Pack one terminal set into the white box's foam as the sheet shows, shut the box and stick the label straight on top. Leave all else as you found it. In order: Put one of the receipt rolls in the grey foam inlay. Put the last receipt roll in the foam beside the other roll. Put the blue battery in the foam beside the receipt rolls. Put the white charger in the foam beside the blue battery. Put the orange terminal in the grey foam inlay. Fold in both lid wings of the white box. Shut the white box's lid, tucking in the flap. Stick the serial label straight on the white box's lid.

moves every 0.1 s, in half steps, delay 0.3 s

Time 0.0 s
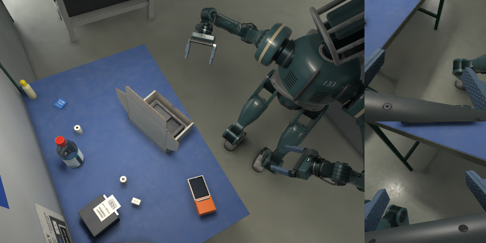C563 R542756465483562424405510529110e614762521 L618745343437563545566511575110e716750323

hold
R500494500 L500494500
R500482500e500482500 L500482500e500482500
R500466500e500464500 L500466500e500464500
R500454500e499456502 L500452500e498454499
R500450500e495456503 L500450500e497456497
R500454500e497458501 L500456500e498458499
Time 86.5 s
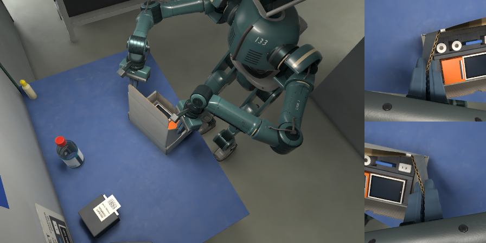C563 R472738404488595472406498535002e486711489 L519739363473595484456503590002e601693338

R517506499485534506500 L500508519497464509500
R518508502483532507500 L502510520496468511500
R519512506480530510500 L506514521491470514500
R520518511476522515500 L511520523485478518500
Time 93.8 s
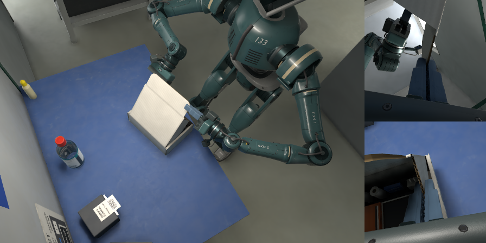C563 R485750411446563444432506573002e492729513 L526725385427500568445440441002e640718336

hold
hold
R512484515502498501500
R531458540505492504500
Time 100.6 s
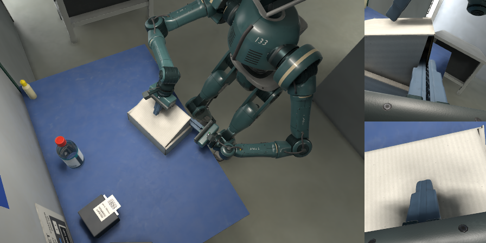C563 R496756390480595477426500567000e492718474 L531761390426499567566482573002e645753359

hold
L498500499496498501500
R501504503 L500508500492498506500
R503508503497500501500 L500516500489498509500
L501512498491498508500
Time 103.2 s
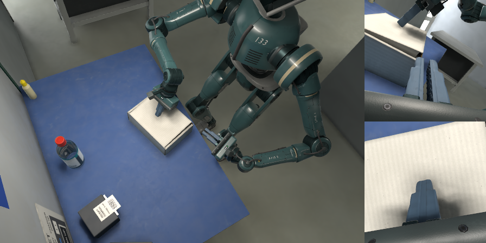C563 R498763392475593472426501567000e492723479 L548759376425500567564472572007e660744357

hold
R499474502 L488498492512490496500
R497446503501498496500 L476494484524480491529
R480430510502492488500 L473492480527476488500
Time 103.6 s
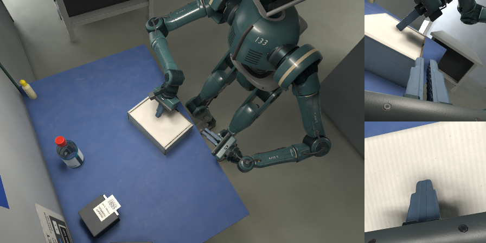C563 R498766392474592470426501567000e492725480 L548759376425500567564473572007e660744357

R461438521503488478500 L472492478527476488500
R436454533504486474500 L468494475527476488500
R418470542503484473500 L465496471529476489500
R411484546503484473500 L465496471529476489500
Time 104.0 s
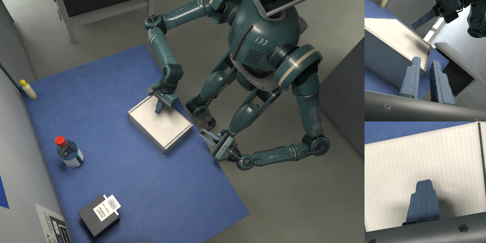C563 R496757393478593470424503565000e490721481 L544758373418496557554459574020e660746358

R410490548503484473500 L464496469529476489500
R421494541503482472500 L461496466531478489500
R438496534503482472500 L459498465531478489500
R466498518502488482500 L458500463532478487500
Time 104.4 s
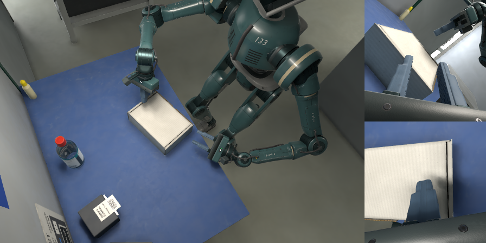C563 R480749402500596471419517556000e487716490 L537757367409493540536439571036e659748360

R489498507500496494500 L456500460529480489500
R500500500 L455498459529480489500
L453500457531478489500
L451500456529478489500
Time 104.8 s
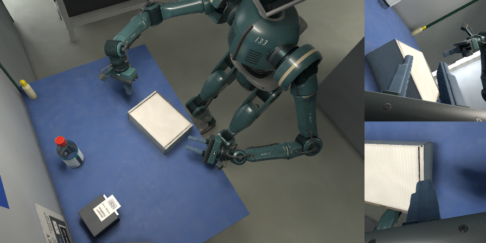C563 R467748409521594474418532547000e486713489 L528756360403494523519422559036e654750359

L448500453529478489500
L447498451529478489500
L445498450531478489500
L442496447529476489500
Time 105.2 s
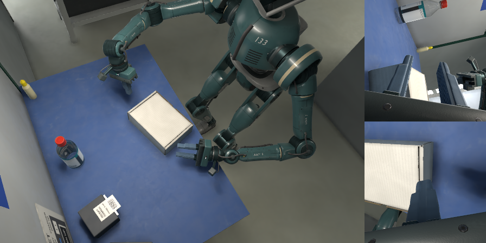C563 R467748409522594474418532547000e486713489 L517756351400499507504409542036e646749356

L441496444528476491500
L440494440528476491500
L440494440528474491500
L437490435526474492500e422474493
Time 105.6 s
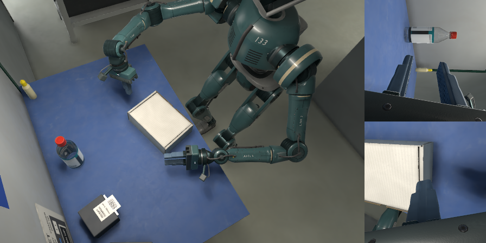C563 R467748409521594474418532547000e486713489 L505756340401507491491402520036e634745350

L436490434526474492500
L435486430526472492500
L440484433523474493500
L463488458514482496500
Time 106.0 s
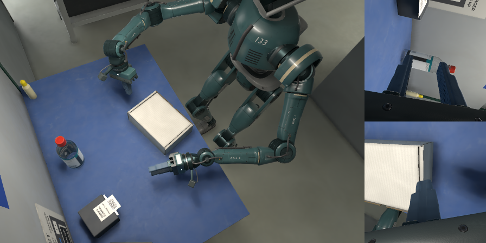C563 R467748409521594474418532547000e486713489 L491755326405517475483402497036e618740347

L488496485
hold
hold
hold
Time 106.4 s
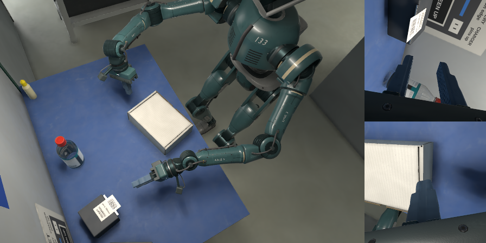C563 R467748409521594474418532547000e486713489 L479752313411527463481404478036e601732348

hold
B500502499
B501507495
B502514490
L501500498502500501500 B503521485
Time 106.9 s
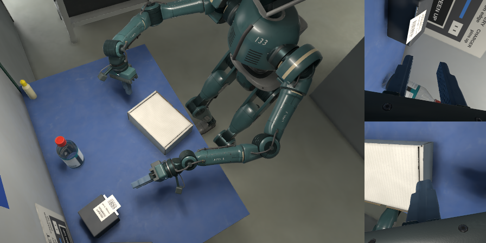C563 R467748409521594474418532547000e486713489 L479752313412527462481404478036e601732348

B504527481
B505531477
B505533476
B505533476
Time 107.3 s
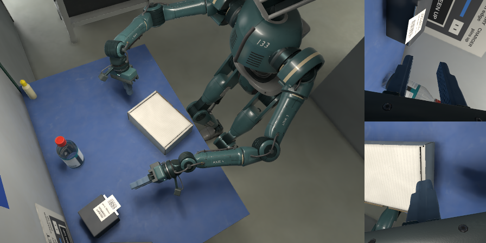C563 R468748408521594473419532549000e490713488 L477752312410527465480405478036e601732343

B505530478
L499500502 B504527481
B503521485
B502514489
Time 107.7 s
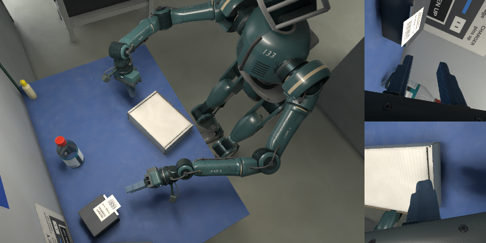C563 R471748405519594472423532555000e498713483 L474752308408527471479405479036e599732331

B501507494
hold
hold
hold
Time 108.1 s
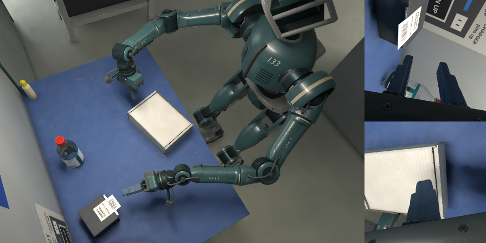C563 R473748403517594471425532559000e504713480 L471752306407527475478405480036e597732323

hold
L501506498
L504540493
L508570490
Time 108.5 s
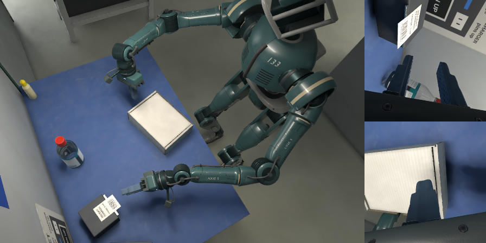C563 R473748403517594471426532559000e504713480 L471752307407527476478405480036e597732323

L507556492
L503518497498498499500
hold
hold
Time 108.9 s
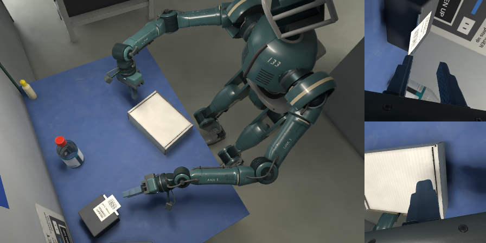C563 R473748403517594471426532559000e504713480 L472760305407527476478405480036e597736325

L480508496500502500500
L463514492
L459514490
L468514489
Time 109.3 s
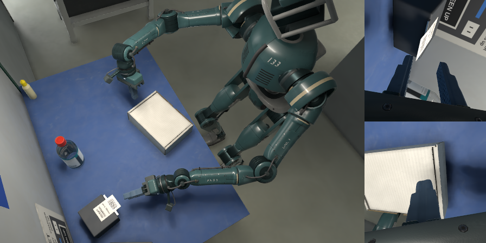C563 R473748403517594471426532559000e504713480 L472762305407527475478404481036e597737326

L473512487499500502500
L477510488
L485506493
L495500496
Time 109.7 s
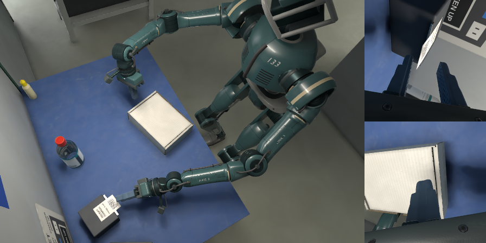C563 R473748403517594471426532559000e504713480 L464765303407527476477404481036e587733332

hold
L500500500500500500465
L500500500
hold
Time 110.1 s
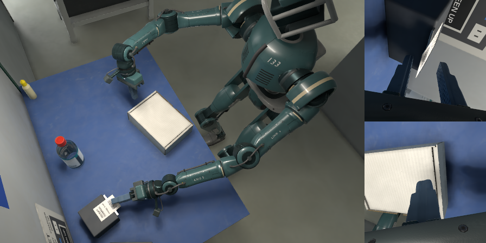C563 R473748403517594471426532559000e504713480 L461767301407526476478404481036e580730336

hold
hold
hold
hold
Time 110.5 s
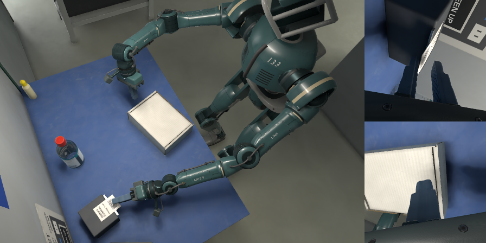C563 R473748403517594471426532559000e504713480 L461767301407526476478404481015e580730336

hold
L504474501
L509446505
L513436506
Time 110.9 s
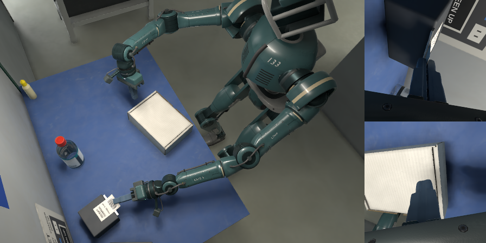C563 R473748403517594471426532559000e504713480 L461767301407526476478404481000e580730336

L515440511501500498500
L525442527501502492500
L540450549501504485500
L552466570499502483500
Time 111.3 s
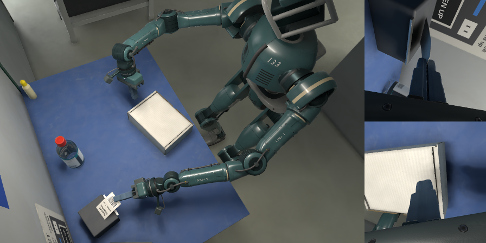C563 R473748403517594471426532559000e504713480 L462758302407526476478404481000e586728329

L557484587497502482500
L556490597496500486500
L554492598497500491500
L551494599496498492500
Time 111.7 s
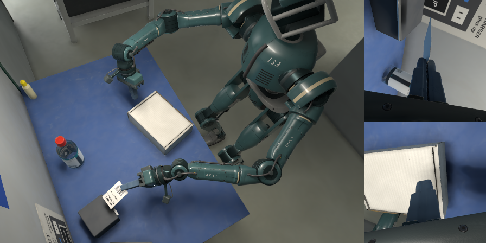C563 R473748403517594471426532559000e504713480 L471747312409534477469407482000e595723319

L549498599
L546498602498496499500
L543500603497496501500
L540500606499496504500e477528530
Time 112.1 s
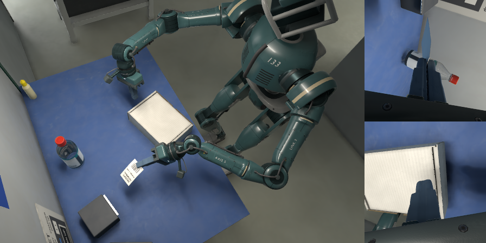C563 R473748403517594471426532559000e504713480 L483745332412541475462409484000e601726317

L537502605500496506500e473530535
L537504605502494507500
L537508605502494507500
L534510606504496508500
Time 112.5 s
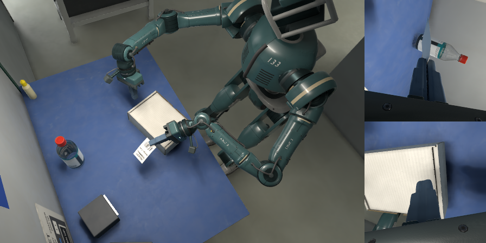C563 R473748403517594471426532559000e504713480 L493744354413540472463408484000e598732322

L530510605505496510500
L528512606507494511500
L526514599507494511500
L517510563
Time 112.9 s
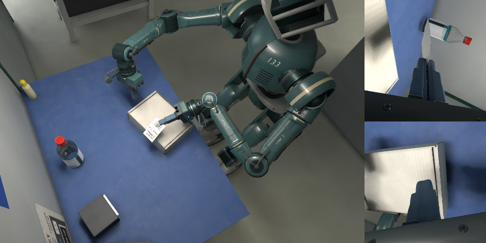C563 R473748403517594471426532559000e504713480 L501746377412536470469407481000e592740333

L506504521
hold
hold
R506504496 L494524498500502500500e504500493
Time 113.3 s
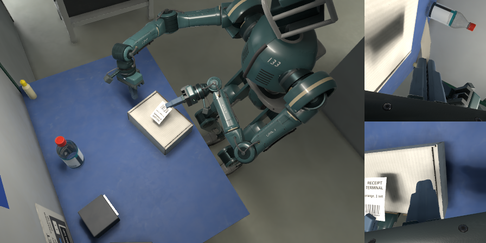C563 R473748403517594471426532559000e504713480 L507748396411531468476406475000e587747347

R514508490 L491550497e511506493
R517508487 L491558495
R516508489 L494550498502502501500
R516508489 L499542502
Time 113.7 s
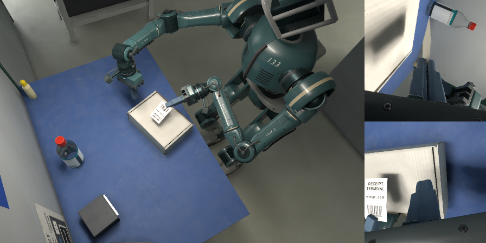C563 R473748403517594471426532559000e504713480 L506750396410531468476406475000e587747347

R515508488 L501532503
R515508488 L503518503
R516508489498500499500
R516508489
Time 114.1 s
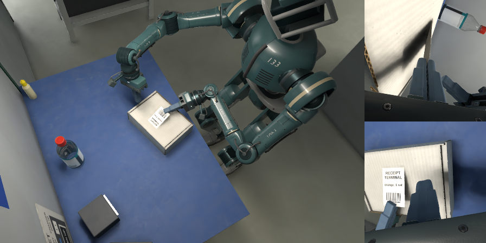C563 R477750400517594471426532559000e505715479 L505760396410531469476406475000e590750347

R514508490
R515508488
R515508488
R515508488
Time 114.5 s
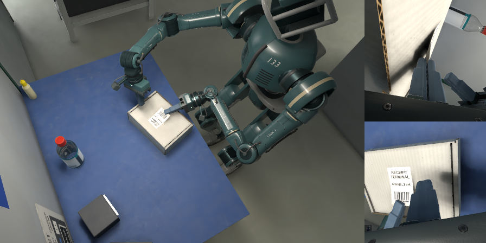C563 R480752398517594470426532558000e505716479 L505763397410531470476406475000e591751347

R516508489
R516508489
R517510487
R524514479
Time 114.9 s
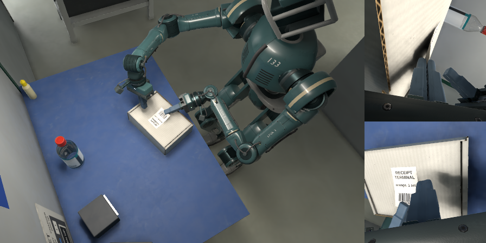C563 R484754395518594470426532558000e506717478 L505763397410531470476406475000e591751347

R533518471
R536522468
R535522470
R527524477
